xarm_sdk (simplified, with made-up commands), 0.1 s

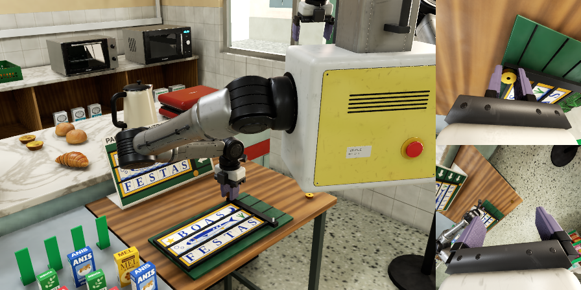R 507 -60 544, 21 0 -98, 0 -100 0, 94. L 388 231 45, 0 0 -100, -74 -68 0, 25. Base. Camera -724 388 697, 92 -10 -39, -12 -99 -2
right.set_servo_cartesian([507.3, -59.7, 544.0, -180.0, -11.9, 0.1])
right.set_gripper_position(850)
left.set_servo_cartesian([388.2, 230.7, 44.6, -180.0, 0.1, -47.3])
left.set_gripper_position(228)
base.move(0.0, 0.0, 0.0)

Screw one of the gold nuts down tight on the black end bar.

right.set_servo_cartesian([507.1, -59.7, 544.0, -180.0, -11.8, 0.1])
left.set_servo_cartesian([388.7, 231.2, 43.7, -180.0, 0.1, -76.3])
left.set_gripper_position(154)
base.move(0.0, -0.1, 0.0)
